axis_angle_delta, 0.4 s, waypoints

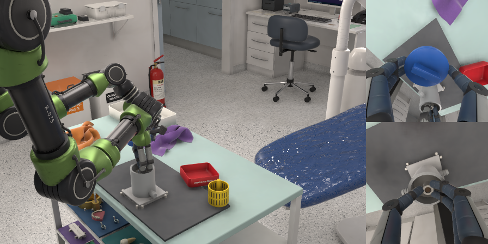R 482 39 980, 0 0 -100, -21 -98 0, 12, tips 0 -15 145, 12 14 146, -12 15 146. L 565 187 1000, 0 0 -100, 78 -62 0, 78, tips 0 48 145, 12 -47 147, -12 -48 146. Base. Camera -122 -976 1665, 55 73 -42, 79 -61 -3

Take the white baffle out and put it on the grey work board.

right position: 0.0 0.0 0.9; rotation: 0.89 -0.45 -0.10 0.1; gripper: 0.0; thumb: 0.0 1.0 -0.4; index: 0.0 -0.6 -0.2; middle: 0.0 -0.7 -0.2
left position: 0.0 0.0 0.0; gripper: 6.3; thumb: 0.0 -1.7 -0.1; index: 0.0 1.5 -0.1; middle: 0.0 1.5 -0.1
base: 0.0 0.0 0.0
